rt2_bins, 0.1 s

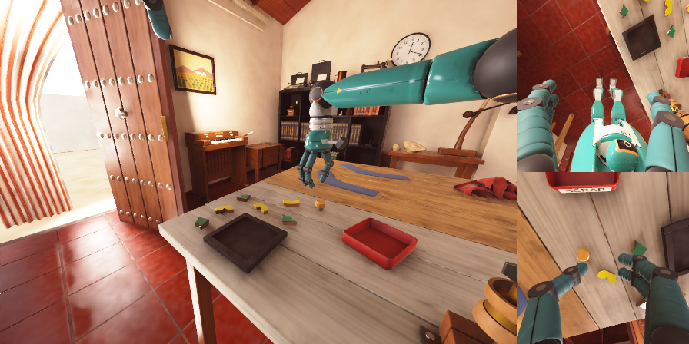R 598 -347 121, -2 0 -100, -23 97 1, 43, tips 0 -30 145, 12 30 146, -12 30 146. L 434 73 394, 0 0 -100, 0 -100 0, 126, tips 0 75 145, 12 -74 147, -12 -74 147. Base. Camera 192 -29 297, 91 -30 -30, -32 -95 0

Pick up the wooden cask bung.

0 131 117 122 129 129 125 167 128 128 128 128 128 128 128 128 128 128 128 128 128 128 128 0 128 128 128 128 128 128 128 128 128 128 128 128
